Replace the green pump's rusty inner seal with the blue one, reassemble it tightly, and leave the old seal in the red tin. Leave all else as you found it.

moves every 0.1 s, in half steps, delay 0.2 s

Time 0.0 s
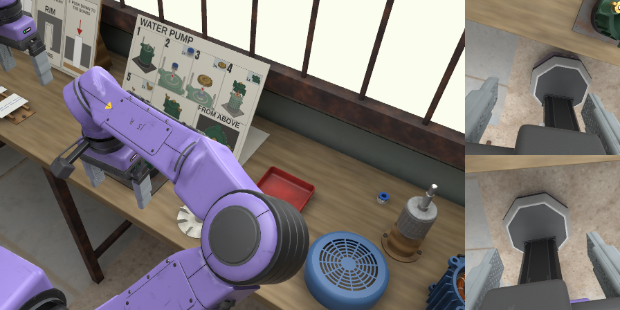C546 R454653376500600500589500455094e509593313 L395636440500600500589500455094e322591400

hold
B505500500
B517500500
B533500500
B548500500
B557500500
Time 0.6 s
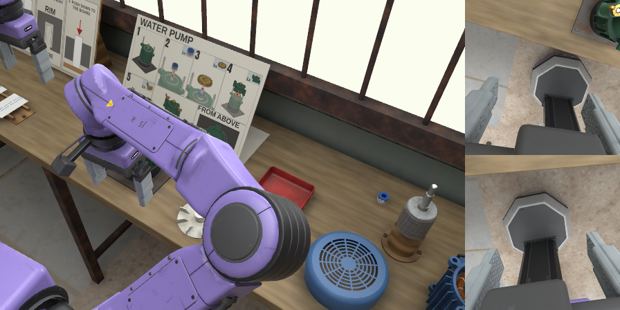C546 R455653380500600501589500455094e512593319 L397635443500600501589500455094e325591406

B558500500
B552500500
B541500500
B526500500
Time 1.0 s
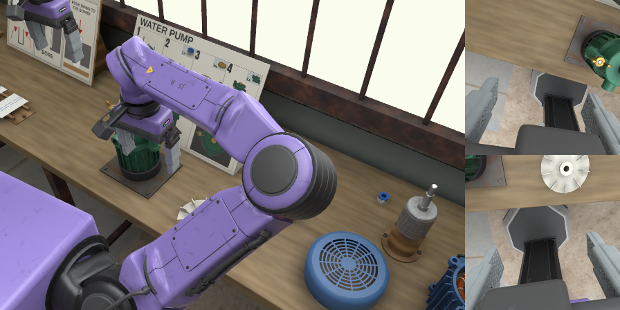C546 R467654401500600500589500455094e522593338 L409636466500600500589500455094e335591425

hold
hold
hold
R511502514500508500460 L512508479500500500460 B501500500
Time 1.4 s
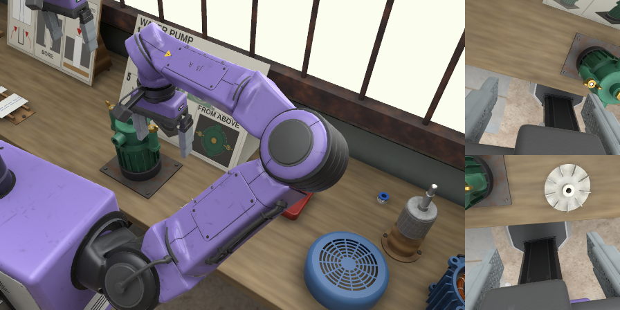C546 R469654407500600500589500455094e525593344 L411636471500600500589500455094e338591431

R531508541500516500460 L532524469500500500460
R553514571500528500462 L556542445500500500460
R568516590500536500500 L572554424500500500483e531490504
R576516601502542500500 L577564407e538492508
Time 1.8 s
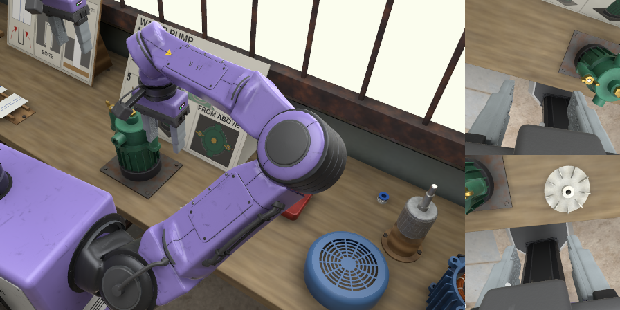C546 R472654411500600500586500449049e525594346 L415638467500600500589500455052e339590431

R579518604502544500500 L577576408
R573518597502540500500 L561580428
R562516581502532498500 L543578452
R540510553502520498500 L523554473
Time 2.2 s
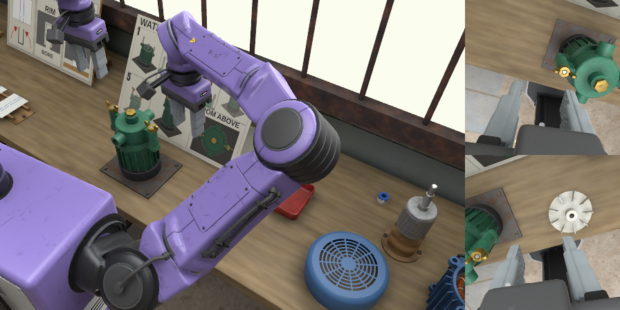C546 R484657426500600500573500432044e524595353 L426649454499600500589501455044e346589433

L509530486
hold
hold
hold
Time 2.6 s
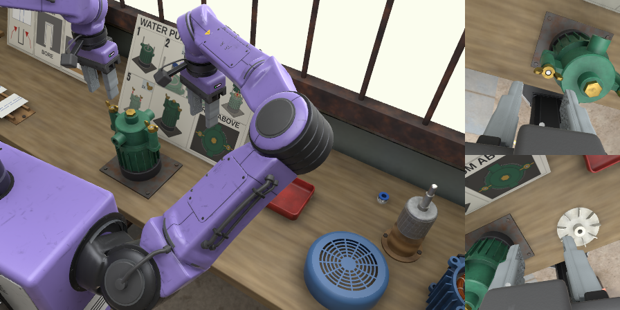C546 R488658433500600500567500425044e523596357 L429655451500600500589500455044e348590434

hold
L485518495
L467536488
L458558484e459526510
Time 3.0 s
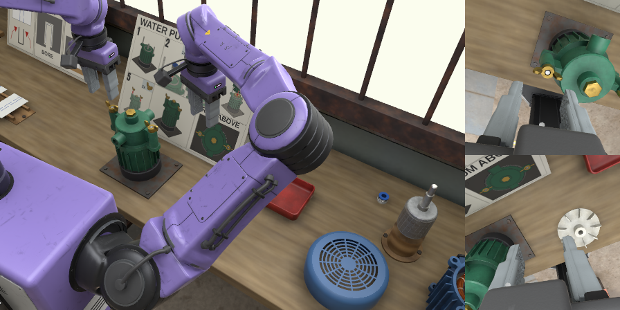C546 R489658433501600501567500425044e523596357 L429656451500600500589500455044e347590434

L464568485
L494554493
L527534505
L551512528
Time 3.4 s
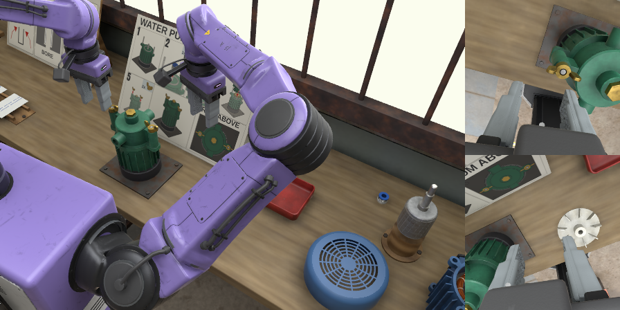C546 R488658433501600501567500425044e523596357 L424665448500600500589500455044e343593436

L553502548
R502500500 L536500566e539514521
L516500576e519520521
L487500566e491522516
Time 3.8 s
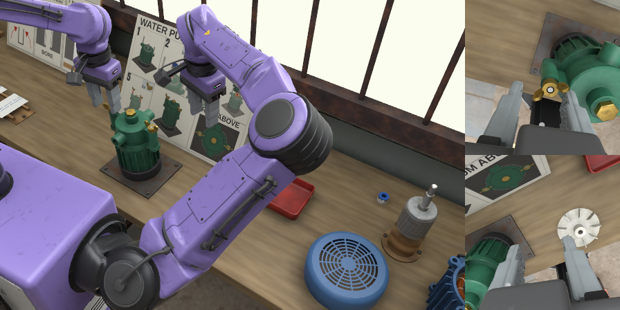C546 R489658433501600501567500425044e523596357 L431666454500600500589500455044e350593438

L463500547
L444498514
L437498482
L443498453
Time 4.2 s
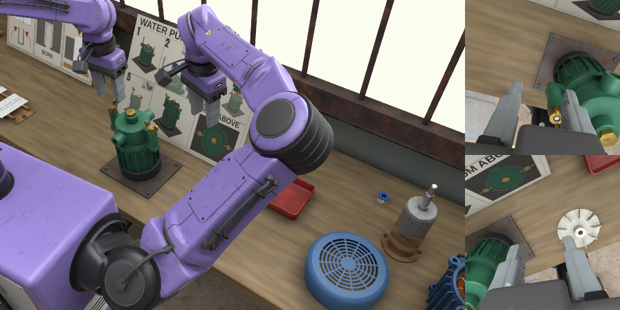C546 R489658433501600501567500425044e523596357 L428666462500600500589500455045e348596440

L458500433
L485500426e478490484
L512500430
L540498455
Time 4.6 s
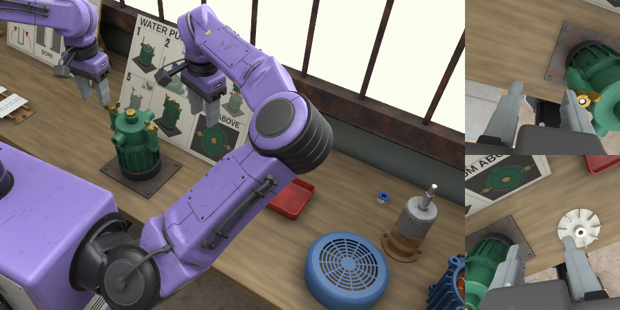C546 R489658433501600500567500425044e523596357 L420666454501600500589500455044e340595436

L558498484
L563498518
L558498545
L540500565e539516522
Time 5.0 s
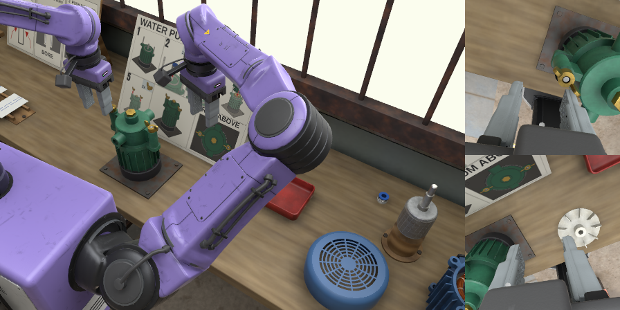C546 R488658433501600501567500425044e523596357 L427666450500600500589501455044e346593437

L516500576
L485502566
L461500547
L444498514
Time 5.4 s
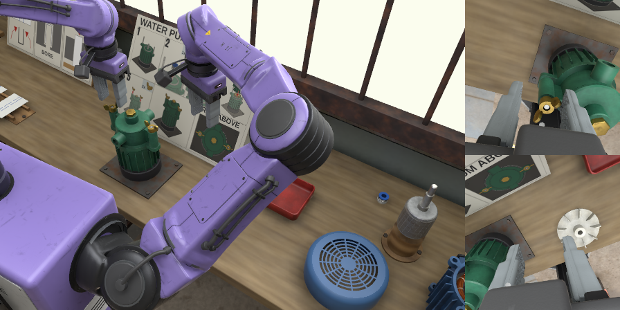C546 R489658433501600501567500425044e523596357 L431666459500600499589500455044e351595440

L437498482
L443498453e437502480
L460500433
L487500425
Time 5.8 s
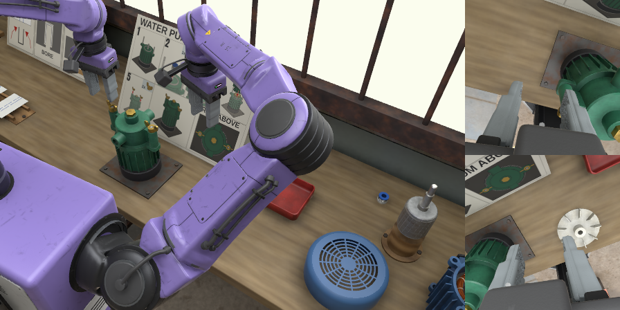C546 R489658433500600501567500425044e523596357 L423666460501600500589500455045e343596438

L512498432
L540498455
L558498484
L563500518e561496518
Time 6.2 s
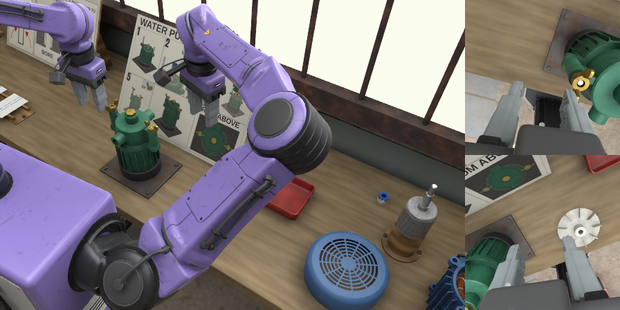C546 R488658433501600501567500425044e523596357 L422666450500600501589500455044e341594436

L558500545e558508523
L539500568
L516500576
L485500566
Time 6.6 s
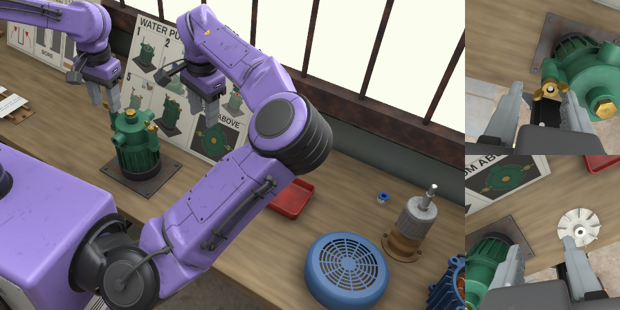C546 R489658433501600501567500425044e523596357 L431666454500600500589500455044e350594438

L460500545
L443498512
L437498480e434508487
L445500452e437504482
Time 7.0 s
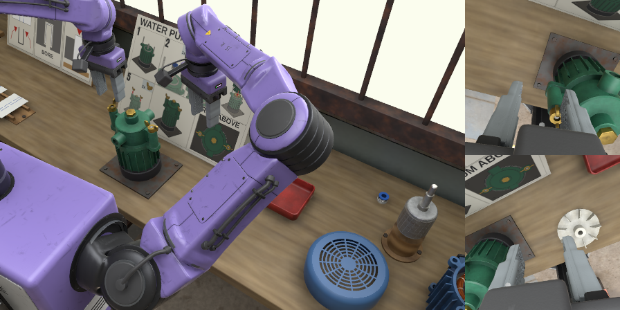C546 R489658433501600501567500425044e523596357 L427666462500600500589500455045e348596439

L460500433e451498482
L487500425e480488484
L512498432e508482488
L540498455e536482499
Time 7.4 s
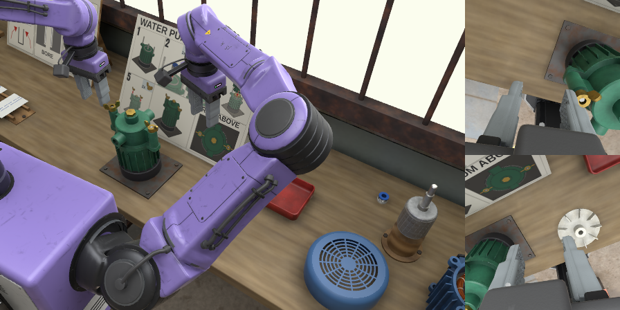C546 R489658433501600500567500425044e523596357 L420666454501600500589500455044e339596436

L558498486
L563500520
L559500547
L538500566
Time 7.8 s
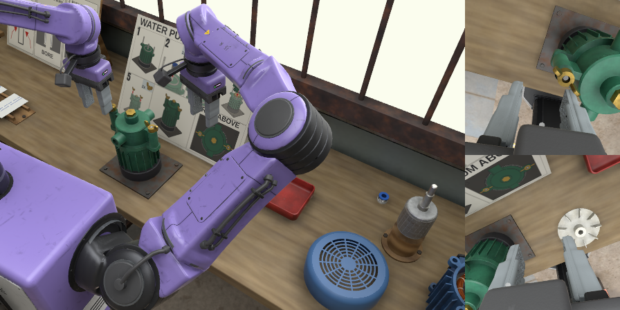C546 R488658433501600501567500425044e523596357 L427665450500600500589500455044e346593437

L516500568
L503500534e504510509
L500502490e496504503
L502510461
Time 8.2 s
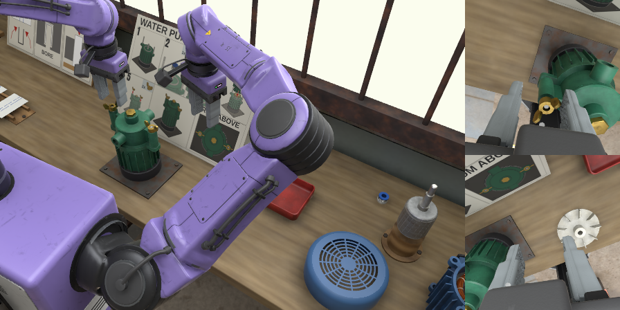C546 R489658433501600501567500425044e523596357 L432666459500600500589500455044e352594439

L505518454
L503518467
hold
hold
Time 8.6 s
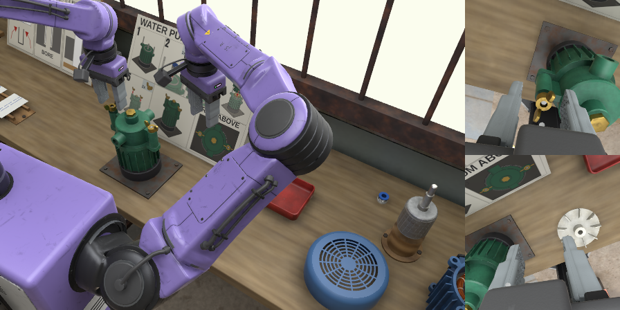C546 R489658433501600501567500425044e523596357 L432667453500600500589500455044e351594439

hold
hold
L500500500500500500460
L500500500500500500460
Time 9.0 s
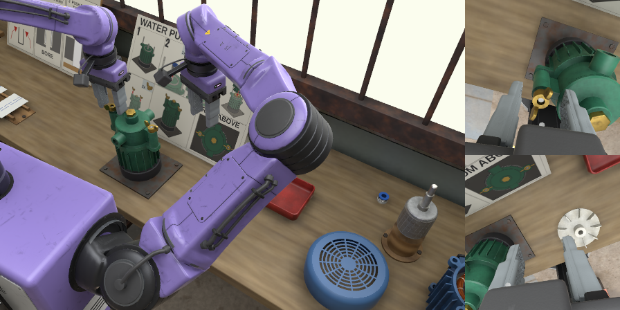C546 R489658433501600501567500425044e523596357 L432668452500600500589500455044e351594439

L500500500500500500468
hold
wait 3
L500490500
L498478500
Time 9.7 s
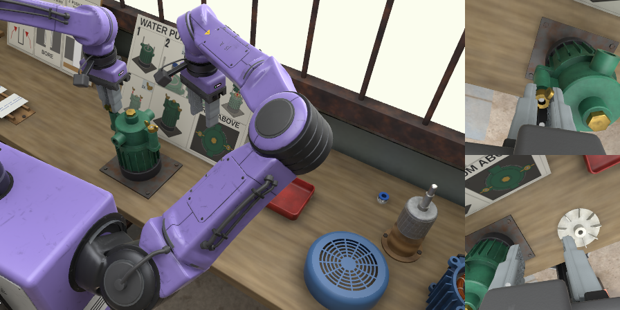C546 R489658433501600501567500425044e523596357 L432668452500600500589500455016e351594439

L482466504
L461466508
L430490517e431514492
L407524523e412534498
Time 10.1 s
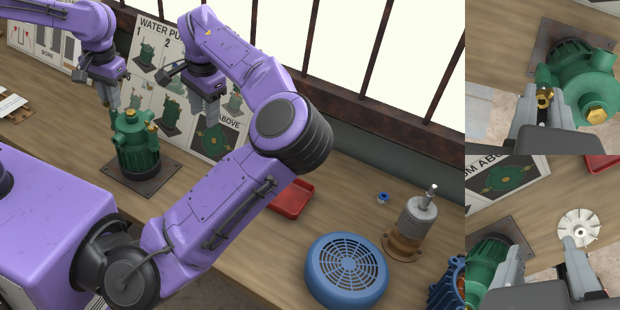C546 R489658433501600501567500425044e523596357 L430664453500600500589500455016e349593437

L399562525e407552505
L402590522e414560508
L416610517e431564512
R498500500 L429622513e446564513
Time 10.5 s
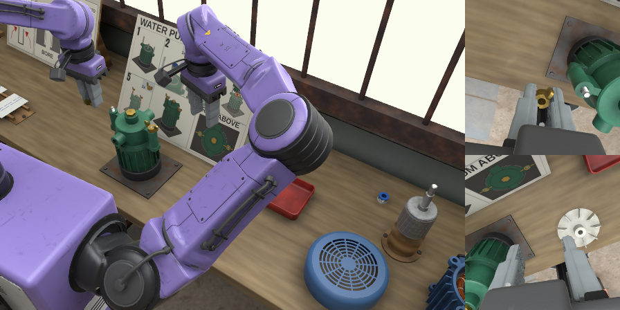C546 R489658433501600501567500425044e523596357 L416670456501600500589499455016e335599437

R478502503 L445630511e463562518
R453506508 L459636509e480560522
R415508515 L473636508e495556527
R390512521498500502500 L481632506
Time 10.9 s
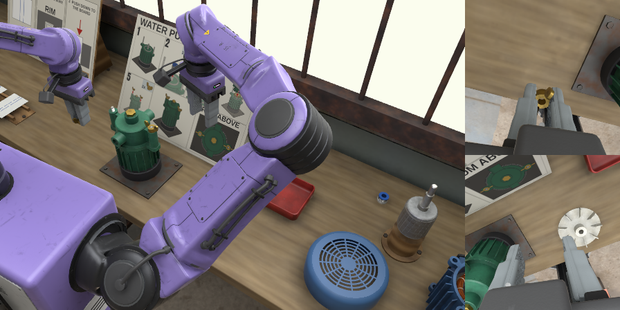C546 R486658433500600501567500425044e522596358 L406690458500600500589500455016e329609440

R388512521 L491614504
R403512516 L496590501
R437506509 L500556500
R466504503
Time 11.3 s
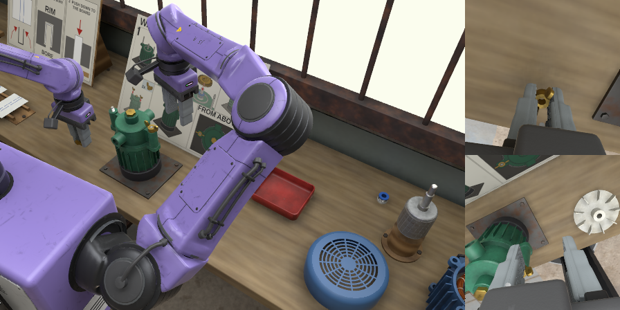C546 R470660436500600500567500425044e515596366 L404708459500600500589500455016e331615444

R486500501
L500502500
hold
hold
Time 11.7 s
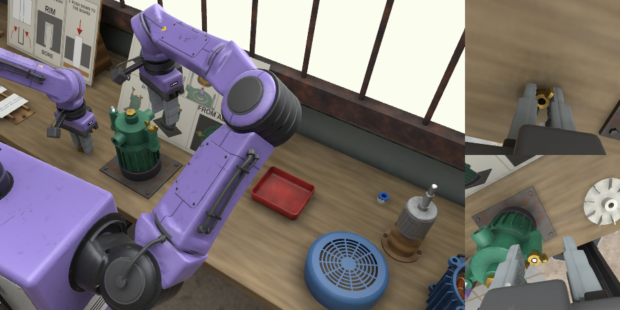C546 R466660437500600500567500425044e513596368 L404712459500600500589500455016e332616445

R500524500 L500500500500500500528
R498544498 L500496500
R478546494 L500476500
R457530489 L502450502e485486487
R439510472 L506416509e482476481
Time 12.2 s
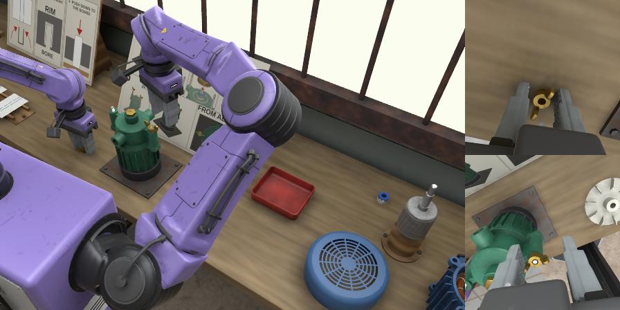C546 R466664437500600500567500425044e514597369 L404712459500600500589500455044e331616445

R437502454 L512390518500500500510e487466478
R457498440 L521372532e502456481
R480498433 L532364546e517450484
R515498442 L540362557e532448489
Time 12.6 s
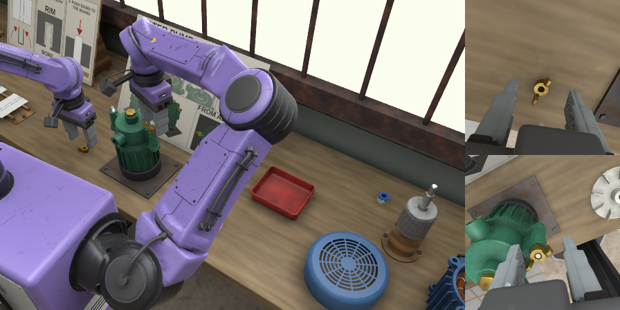C546 R458666433500600500567500425044e512597370 L405700461500600500589500455054e329612442

R541498459 L546364564e545448493
R561500487 L548364566e554450495
R570500512 L548368566e558454496
R565500540 L545384558
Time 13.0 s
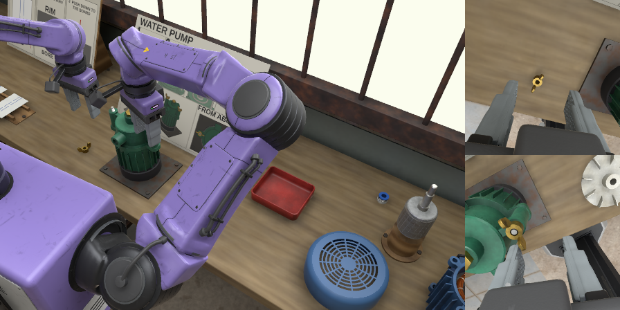C546 R459666425499600500567501425045e517596364 L410679469500600500589500455054e335604440

R551500559 L537406550
R524500567 L523440534
R493500563
R462498543
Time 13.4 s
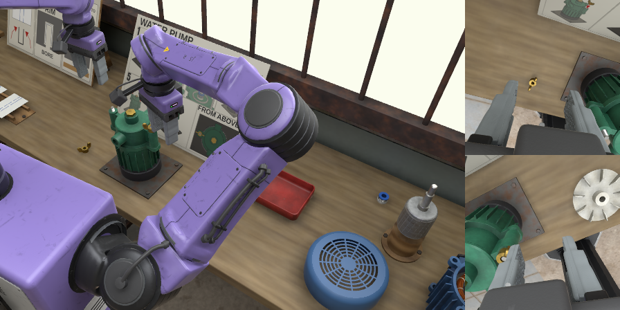C546 R468666430499600500567501426044e518598365 L417661478500600500589500455054e343599440

R441498518 L498496502
R432498488
R433500463e482484502
R449500443
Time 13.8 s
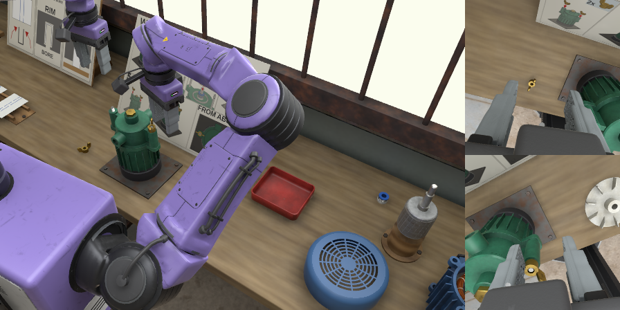C546 R463666436500600500567500425044e513598371 L418659480500600500589500455054e344598440

R472498432
R505498438
R535498452
R557500480
